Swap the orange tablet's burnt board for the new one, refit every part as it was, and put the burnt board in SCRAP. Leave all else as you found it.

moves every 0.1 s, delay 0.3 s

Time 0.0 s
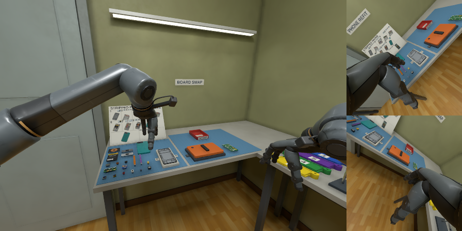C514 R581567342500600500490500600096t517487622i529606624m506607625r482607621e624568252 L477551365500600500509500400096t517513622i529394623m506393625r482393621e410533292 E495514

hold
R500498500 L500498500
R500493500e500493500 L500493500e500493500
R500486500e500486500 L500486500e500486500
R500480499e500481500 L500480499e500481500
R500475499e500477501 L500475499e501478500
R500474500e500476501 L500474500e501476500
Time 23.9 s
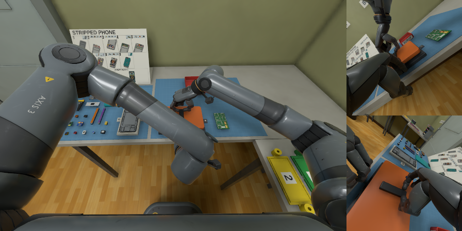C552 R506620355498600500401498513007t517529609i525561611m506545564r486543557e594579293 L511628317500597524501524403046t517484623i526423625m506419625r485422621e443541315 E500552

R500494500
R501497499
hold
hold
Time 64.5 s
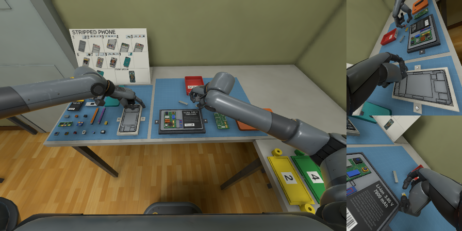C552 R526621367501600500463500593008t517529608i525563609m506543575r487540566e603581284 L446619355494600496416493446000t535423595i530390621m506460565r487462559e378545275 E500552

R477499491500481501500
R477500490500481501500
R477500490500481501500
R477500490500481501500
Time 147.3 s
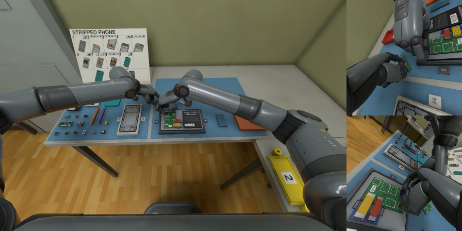C552 R488626357499600500401499515002t516533608i525559609m506545564r486542557e583578302 L467628370495600495424493436000t535423595i529390621m506460565r487462559e392555293 E500552

Rt500496500i500503500
Ri500503500
Rt500496501
R501500500
R501497500500500504500t500496502
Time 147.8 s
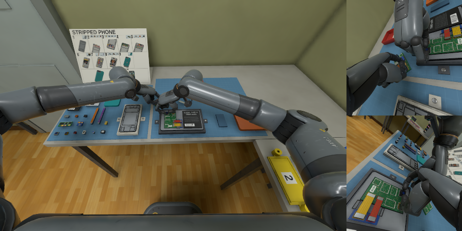C552 R488627357499600500401499515005t516531607i525561609m506545564r486542557e583578301 L467628370495600495424493436000t535423595i529390621m506460565r487462559e392555293 E500552

R501494500500501508500t501500501i500497500m500499511r500498510
R501495500500501507500t501504500i500495500
R501497500i500495500
Rt500504500i499495500
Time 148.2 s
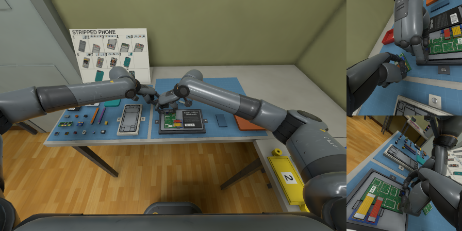C552 R488626357497600500401497515009t516529607i525563609m506545564r486542557e584578301 L467628370495600495424493436000t535423595i529390621m506460565r487462559e392555293 E500552

Rt500503500i500495500m500500501
Ri500495500
Rt500503500i499495500
Rt500504500
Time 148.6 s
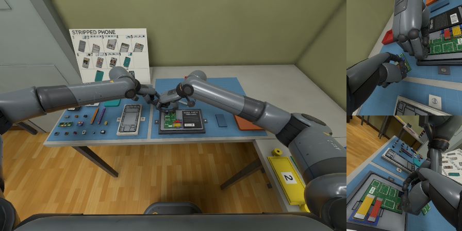C552 R488624357491600500402491516002t517532608i525558609m506544574r487540566e585579300 L467628370495600495424493436000t535423595i529390621m506460565r487462559e392555293 E500552

Rt500504500
Rt500505500
Rt500505500
Rt500501499i500498499
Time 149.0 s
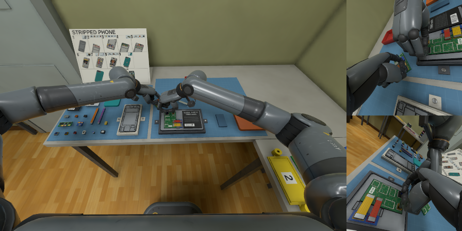C552 R488625357491600500402491516000t517535608i524552609m506544575r487540566e586579300 L467628370495600495424493436000t535423595i529390621m506460565r487462559e392555293 E500552

R500501500t501502498i500497498m500500498r500500499
R500503500m500500497r500500497
R500506500m500500497
R500507499m500500497r500500497
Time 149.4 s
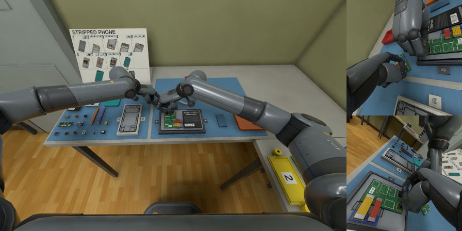C552 R488625357491600500402491516000t517540608i524551610m506544575r487540566e586579299 L467628370495600495424493436000t535423595i529390621m506460565r487462559e392555293 E500552

R500509499t501503499i500497498r500501498
R500511499t501506498i500494497m500500497r500501498
R500513499t501507498i499493496m500500497r500500497
R501513499m500500497r500500497
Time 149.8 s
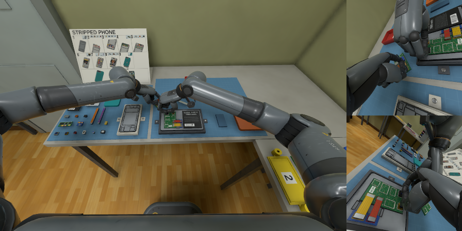C552 R488626358491600500402491516000t517540607i524550609m506544572r487540564e585580300 L467628370495600495424493436000t535423595i529390621m506460565r487462559e392555293 E500552

R501513499m500500497
Rm500500497r500501498
hold
hold
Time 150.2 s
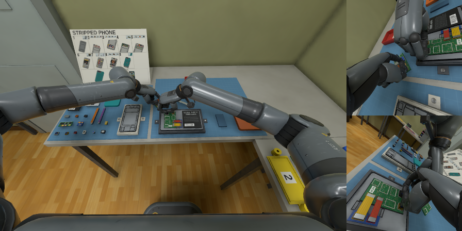C552 R488626358491600501402491516000t517541605i524550607m506544568r487541560e585580300 L467628370495600496424493436000t535423595i529390621m506460565r487462559e392555294 E500552

Rm500501498r500501498
hold
hold
hold
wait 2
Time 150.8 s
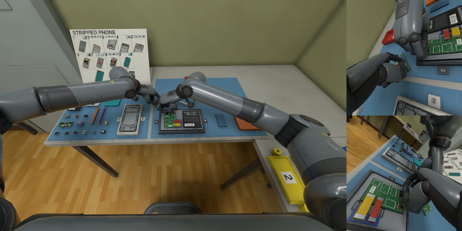C552 R488626358491600500402491516000t517541605i524550607m506545563r486543556e585580300 L467628370495600496424493436000t535423595i529390621m506460565r487462559e392555294 E500552

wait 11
R501513500
hold
hold
R501506500t502507498i499492496m500500501 L500506502
R501500500t503513495i499487492r500500501 L500510503
R503493504499504499500t503514493i499485490 L499510502
